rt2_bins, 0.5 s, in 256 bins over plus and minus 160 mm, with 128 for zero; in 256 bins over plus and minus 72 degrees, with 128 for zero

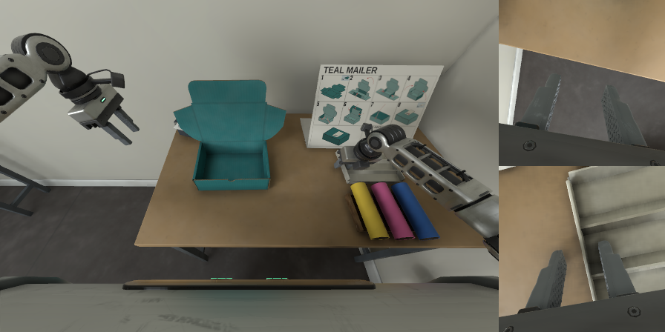R 474 -354 21, 28 0 -96, 0 -100 0, 35. L 462 344 193, -1 -21 -98, -100 -1 1, 44. Base. Head 0 55. Camera 112 0 534, 57 0 -82, 0 -100 0

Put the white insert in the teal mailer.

0 128 128 128 128 128 128 255 128 128 128 128 128 128 153 128 128 128 128 128
